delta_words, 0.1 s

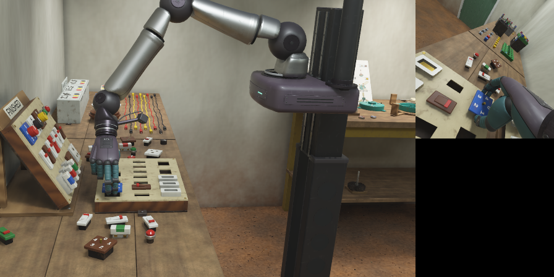R -232 496 1166, 2 100 0, 17 0 -99, 49, tips 15 15 124, 24 78 125, 7 78 125, -10 43 56, -22 41 51. Base. Camera 559, 2 28 96, 100 -6 0

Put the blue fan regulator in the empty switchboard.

R right 1 down 7 close 15t501520496i499490498m500490497r500499500l501500500 B500500500
